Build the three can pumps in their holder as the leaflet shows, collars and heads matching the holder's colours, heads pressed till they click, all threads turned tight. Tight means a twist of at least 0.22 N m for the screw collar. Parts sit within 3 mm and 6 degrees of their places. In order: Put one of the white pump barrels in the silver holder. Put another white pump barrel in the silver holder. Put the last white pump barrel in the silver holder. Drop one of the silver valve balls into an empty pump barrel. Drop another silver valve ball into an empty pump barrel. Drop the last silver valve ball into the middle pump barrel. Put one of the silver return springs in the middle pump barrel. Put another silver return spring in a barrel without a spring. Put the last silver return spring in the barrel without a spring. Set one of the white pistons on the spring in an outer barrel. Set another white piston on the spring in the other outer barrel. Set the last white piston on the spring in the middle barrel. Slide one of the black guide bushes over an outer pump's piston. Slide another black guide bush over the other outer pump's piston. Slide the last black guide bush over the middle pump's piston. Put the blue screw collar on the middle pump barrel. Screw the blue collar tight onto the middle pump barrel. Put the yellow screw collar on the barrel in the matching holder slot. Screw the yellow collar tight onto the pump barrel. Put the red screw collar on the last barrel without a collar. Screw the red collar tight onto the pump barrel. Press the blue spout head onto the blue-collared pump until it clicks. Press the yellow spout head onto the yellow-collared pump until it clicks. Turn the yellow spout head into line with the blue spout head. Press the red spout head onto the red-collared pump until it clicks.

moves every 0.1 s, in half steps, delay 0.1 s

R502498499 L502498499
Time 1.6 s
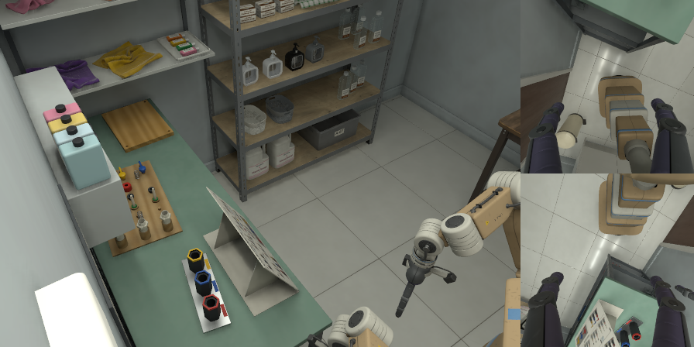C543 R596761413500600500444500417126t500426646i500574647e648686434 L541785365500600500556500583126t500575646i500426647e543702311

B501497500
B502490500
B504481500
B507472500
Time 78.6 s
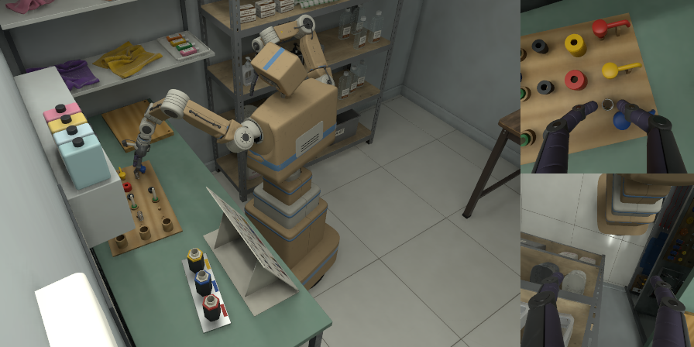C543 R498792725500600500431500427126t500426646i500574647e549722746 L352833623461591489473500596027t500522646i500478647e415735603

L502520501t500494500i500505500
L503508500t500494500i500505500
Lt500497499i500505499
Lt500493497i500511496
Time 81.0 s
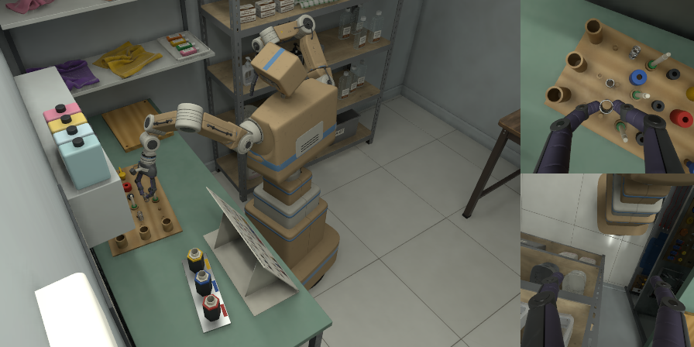C543 R498792725500600500431500427126t500426646i500574647e549722746 L377819564481593470415499552015t500515646i500483646e435726566

L556484402498460499500
L559486404498462499500
L559484404499462502500
L560484407499462502500
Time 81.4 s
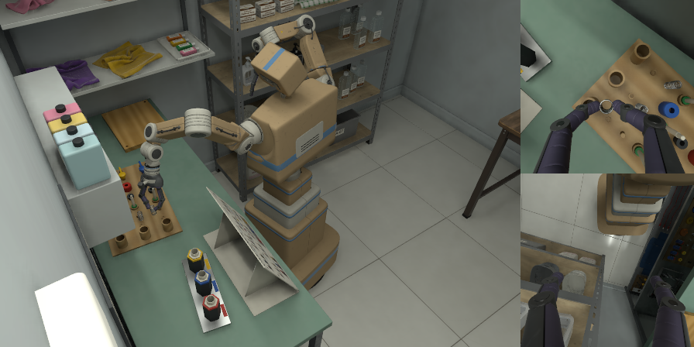C543 R498792725500600500431500427126t500426646i500574647e549722746 L389817544491594466404500527015t500515646i500483646e443725559

L563484407498460499500
L563484409498462499500
L564486411498464499500
L567486410500462500500
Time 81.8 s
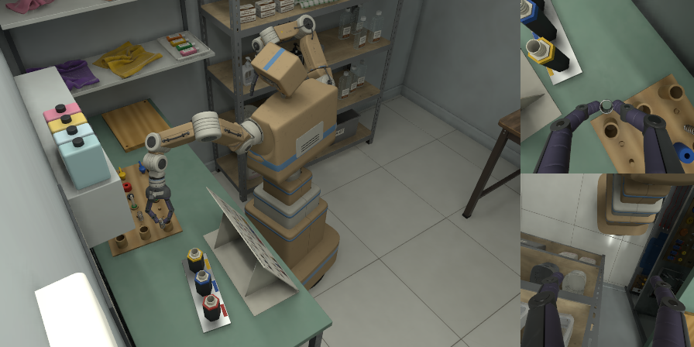C543 R498792725500600500431500427126t500426646i500574647e549722746 L401814524500594465400500500015t500515646i500483646e451725554

L569484412498462499500
L570484413498462499500
L571486416498462499500
L569486414497462497500
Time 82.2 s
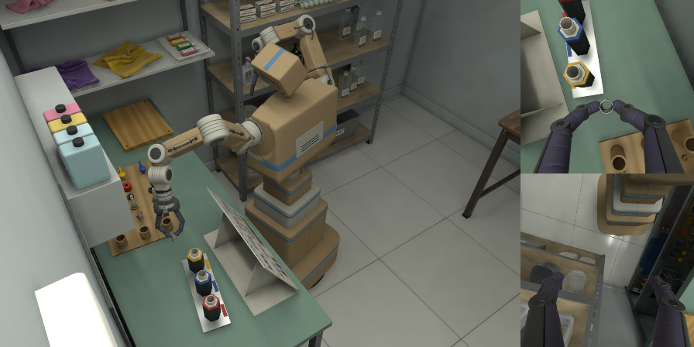C543 R498792725500600500431500427126t500426646i500574647e549722746 L415812506510594467404500473015t500515646i500483646e456727550

L569486414497464497500
L570486413494464498500
L571486416494464498500
L566486422494466498500
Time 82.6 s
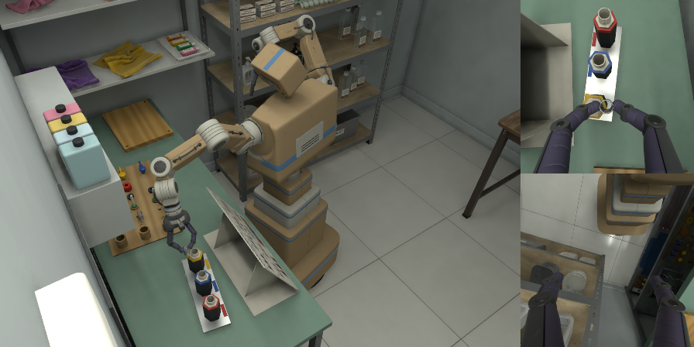C543 R498792725500600500431500427126t500426646i500574647e549723746 L430810488520593470415501448015t500515646i500483646e455730547

L559490430493470497500
L546498447493476497500
L525510469
L510512488498496499500
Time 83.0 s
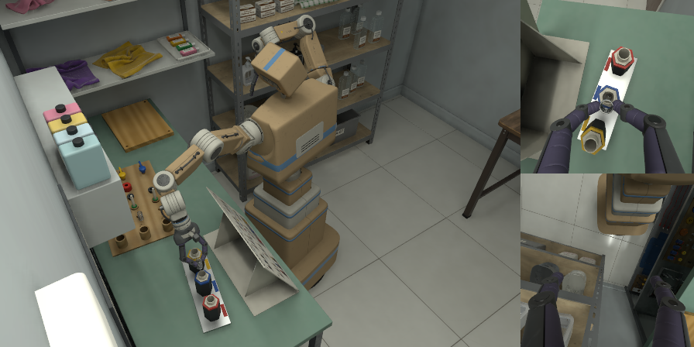C543 R498792725500600500431500427126t500426646i500574647e549723746 L442808474528592472428500430015t500515646i500483646e449738543

L504506498
hold
hold
L503498500
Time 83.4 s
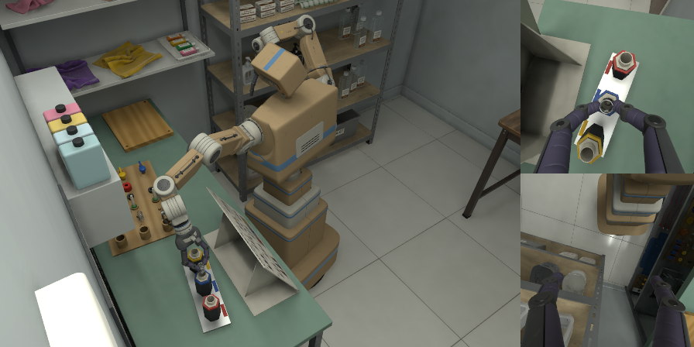C543 R498792725500600500431500427126t500426646i500574647e549723746 L443810472529591472429500429015t500515646i500483646e449740542

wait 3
L503500500
L503506500
L504514498
L504522498
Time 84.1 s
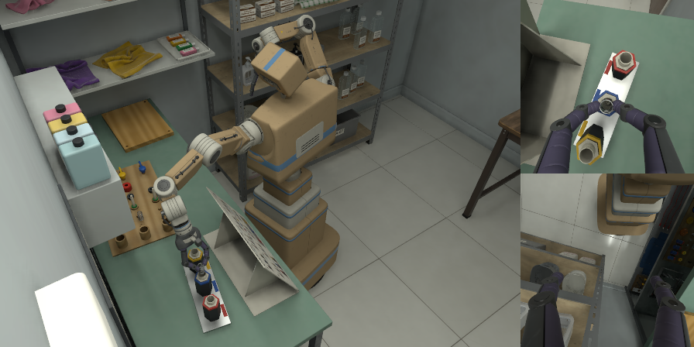C543 R498792725500600500431500427126t500426646i500574647e549723746 L443811472529591471429500429015t500515646i500483646e449741542

L501526498
L503530500
L503526500
L503520500499500502500
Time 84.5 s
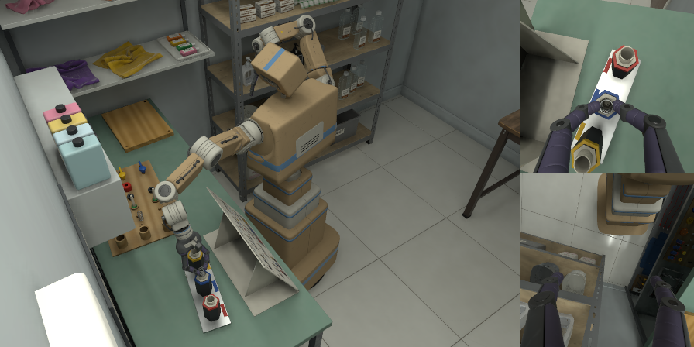C543 R498792725500600500431500427126t500426646i500574647e549723746 L443817471529591472429500429015t500515646i500483646e449743540

L502510501t500494498i500509497
Lt500501500i500501500
Lt500502500i500498500
L503498500t500504500i500496500
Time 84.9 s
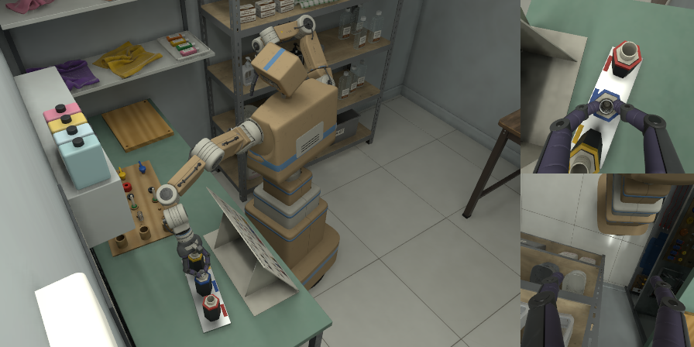C543 R498792725500600500431500427126t500426646i500574647e549723746 L443820471529591471430500429017t500516646i500483647e450744539

Lt500507500i500494500
hold
Lt500503500i500498500
hold
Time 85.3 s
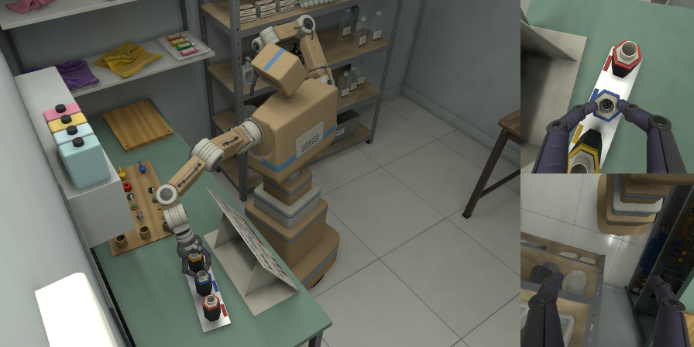C543 R498792725500600500431500427126t500426646i500574647e549723746 L443820471529591471429500429029t500523646i500477647e451744539

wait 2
L502488501
L502472501
L489460517500502500500t500502500i500498500
L469458542502508501500
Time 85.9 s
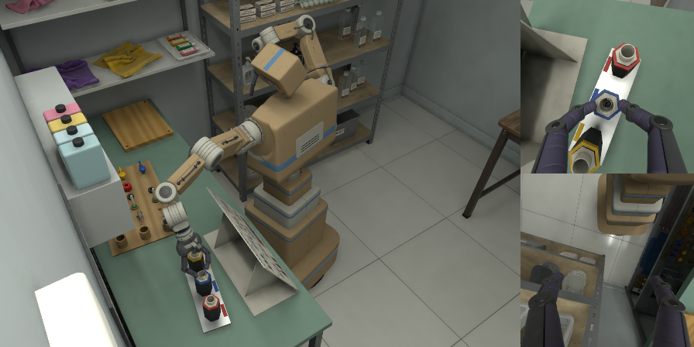C543 R498792725500600500431500427126t500426646i500574647e549723746 L443818471529591471429500429030t500524646i500477647e450743540

L450470565503512500500
L437492578502514501500
L430510587502516501500
L428518589502518501500
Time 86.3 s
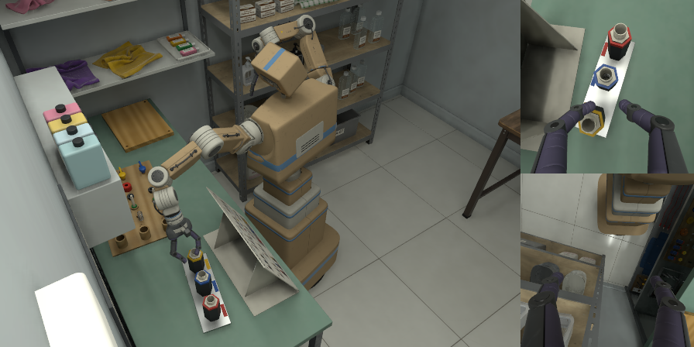C543 R498792725500600500431500427126t500426646i500574647e549722746 L431813485526592469423500436034t500526646i500475647e450735545

L428516589503518500500
L427516590503518503500
L430516587503516503500
L430516587502516501500
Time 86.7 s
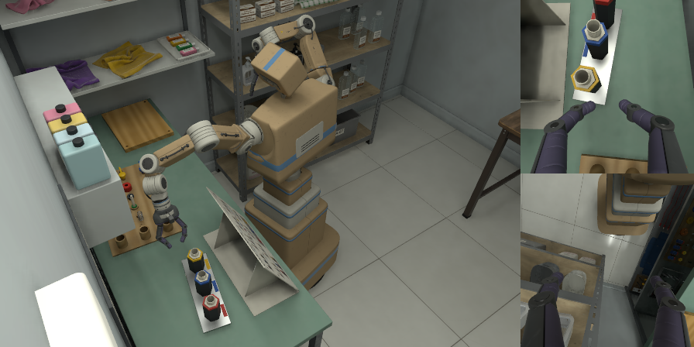C543 R498792725500600500431500427126t500426646i500574647e549722746 L415817504521592466416500446034t500526646i500475647e447732549

L428516586502516501500
L428516586502518501500
L431516586502518501500
L430516587502518501500
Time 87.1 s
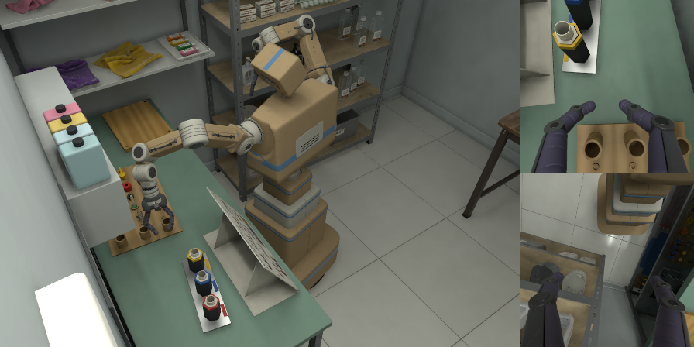C543 R498792725500600500431500427126t500426646i500574647e549722746 L400821522517592464410500457034t500526646i500475647e438733554

L428516589500516500500
L429514584500516500500
L427516587500518500500
L430514587502518501500
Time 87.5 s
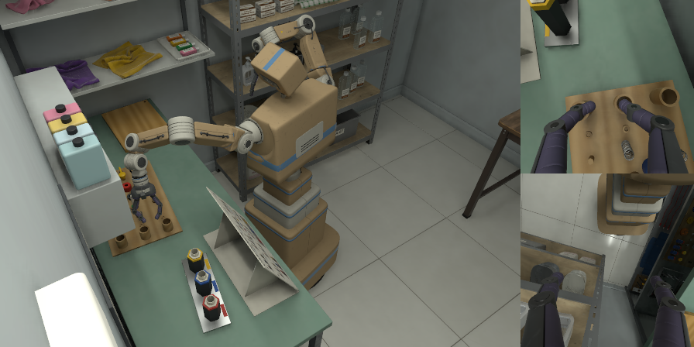C543 R498792725500600500431500427126t500426646i500574647e549722746 L384824540513591462405500468034t500526646i500475647e426737564

L433514582502516501500
L442514572500514500500
L457516553499510502500
L479520529500506503500
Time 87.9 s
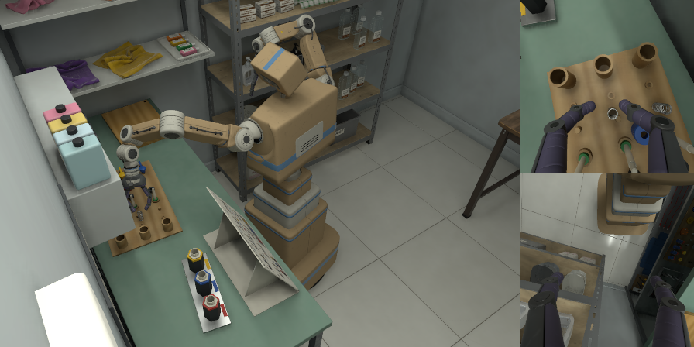C543 R498792725500600500431500427126t500426646i500574647e549722746 L370828556510591460402501479034t500526646i500475647e415741579

L493516512
hold
L501498498
hold
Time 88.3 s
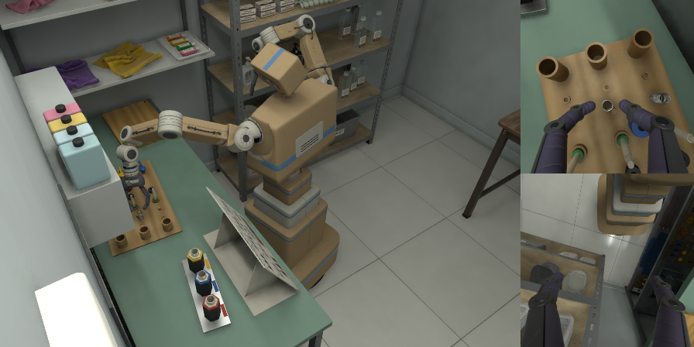C543 R498792725500600500431500427126t500426646i500574647e549722746 L368831559508591460402500480034t500526646i500475647e413743582

hold
hold
L504504501
L504522501500502500500
L503532503t500494500i500505500
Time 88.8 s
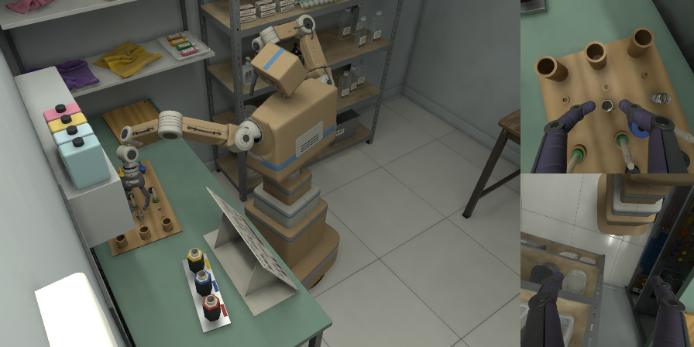C543 R498792725500600500431500427126t500426646i500574647e549722746 L368833559508591460402500481034t500526646i500475647e413744582

L503532503
L503522503t500494500i500505500
Lt500494500i500505500
Lt500494500i500505500
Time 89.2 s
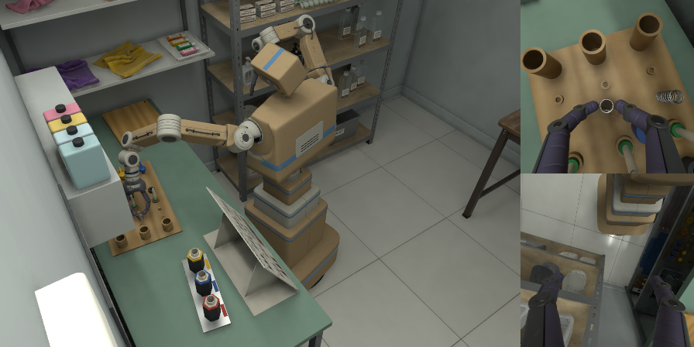C543 R498792725500600500431500427126t500426646i500574647e549722746 L368839559508591460402500481022t500519646i500480647e411747582

Lt500494500i500505500
Lt500497499i500504499
Lt500494497i500510496
Lt500490495i500516493
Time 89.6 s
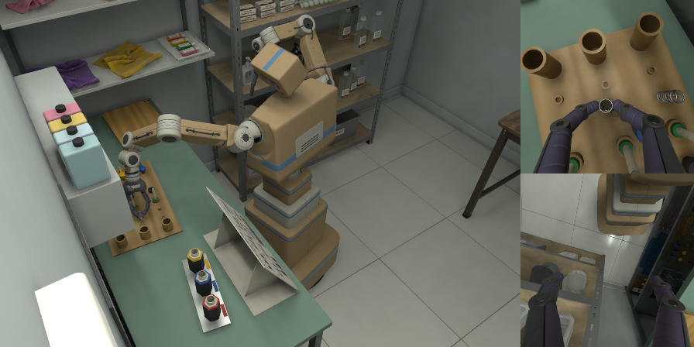C543 R498792725500600500431500427126t500426646i500574647e549722746 L368839559508591460402500481017t500516647i500481647e411747581

L503488500t500489495i500516493
L503474500t500488495i500516494
L512456492500496500500
L525440479503492500500
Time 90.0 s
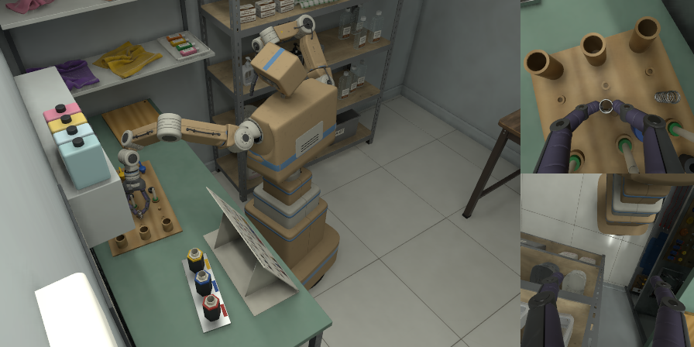C543 R498792725500600500431500427126t500426646i500574647e549722746 L368836559508591460402500481015t500515646i500483646e411746581

L543440460504484501500
L561454441503474503500
L575466429502468501500
L579472425503468500500
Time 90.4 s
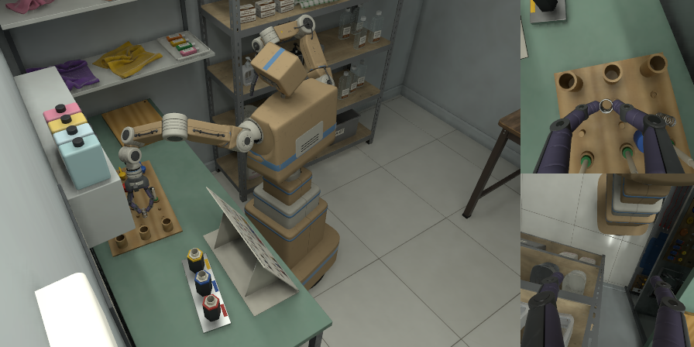C543 R498792725500600500431500427126t500426646i500574647e549722746 L378826549512593464405499468015t500515646i500483646e418739573

L580472426503468500500
L580472426501468498500
L580470426498468499500
L577470426498468499500
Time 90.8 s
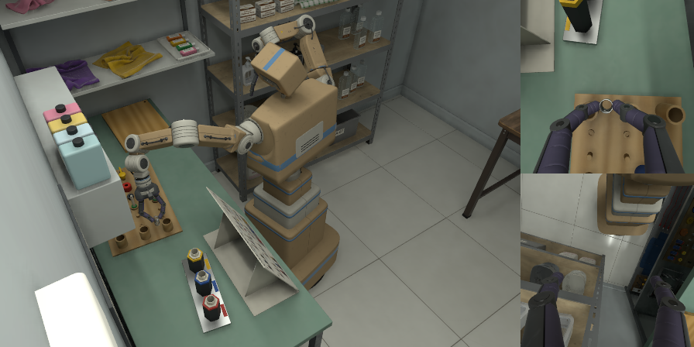C543 R498792725500600500431500427126t500426646i500574647e549722746 L392821536518593469414500449015t500515646i500483646e430737559

L579470425498466499500
L579472425500466497500
L579472425500468497500
L579472425497468497500
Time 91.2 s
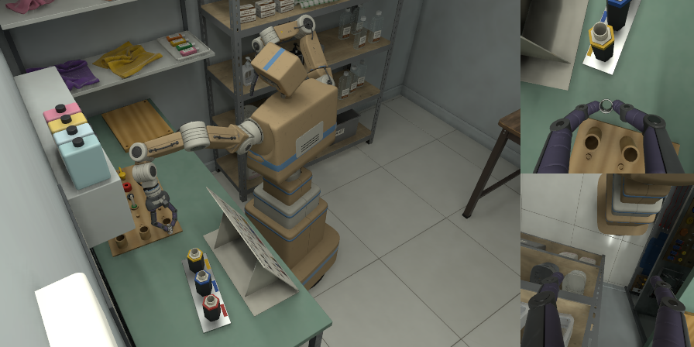C543 R498792725500600500431500427126t500426646i500574647e549722746 L410816519526593475430501429015t500515646i500483646e439734552

L580470426495468496500
L578470429497468495500
L570474433497470495500
L559480443495476496500
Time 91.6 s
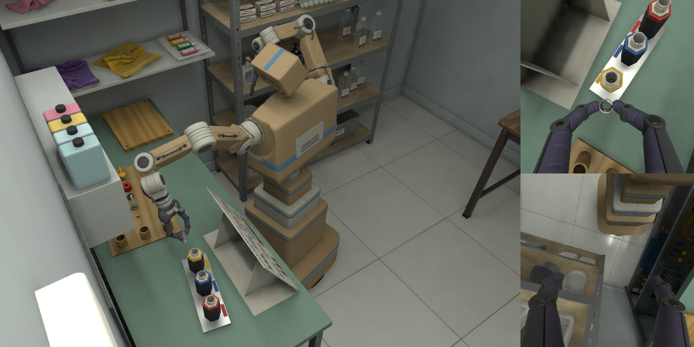C543 R498792725500600500431500427126t500426646i500574647e549722746 L426810504534592481449502414015t500515646i500483646e444734550

L544492458497484497500
L526506477498490499500
L512510492
hold
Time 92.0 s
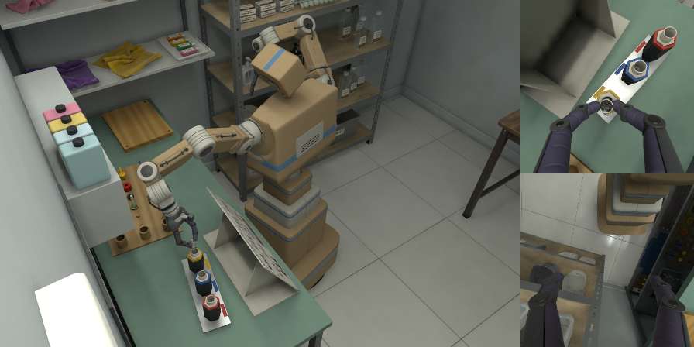C543 R498792725500600500431500427126t500426646i500574647e549723746 L433810496537592484458501409015t500515646i500483646e443737548

L503500500
L503498500
hold
hold
L504500501497500500500
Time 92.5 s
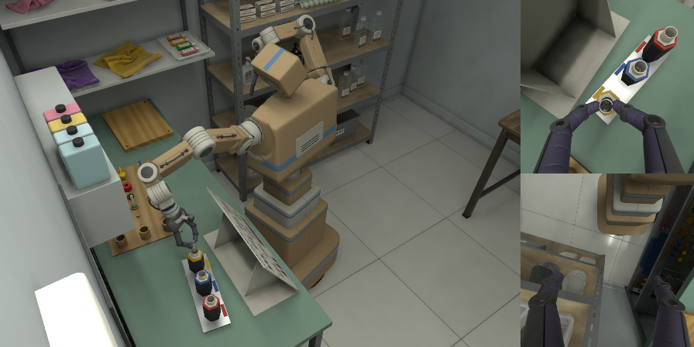C543 R498792725500600500431500427126t500426646i500574647e549722746 L433811496537591484458501409015t500515646i500483646e443737547

L503506500
L503514500
L504524498
L503528500
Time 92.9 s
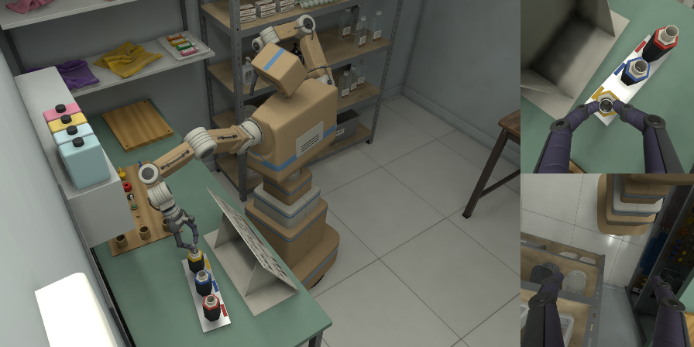C543 R498792725500600500431500427126t500426646i500574647e549722746 L433812496537591483458500409015t500515646i500483646e444738547

L503528500
L502522501
L503516500
L504508501t500494498i500509497
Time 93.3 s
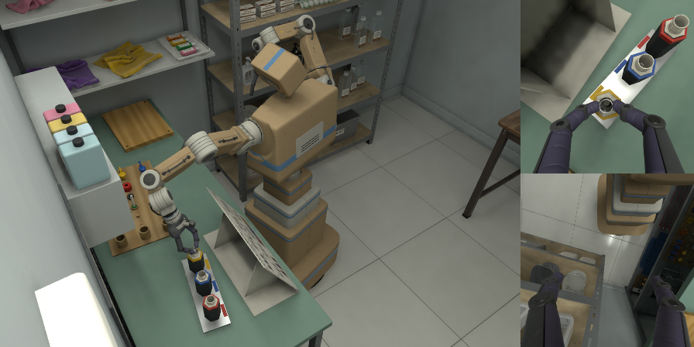C543 R498792725500600500431500427126t500426646i500574647e549722746 L433819496537591483458500409015t500515646i500483646e445740544

Lt500501500i500501500
L503498500t500502500i500498500
Lt500504500i500496500
Lt500507500i500494500
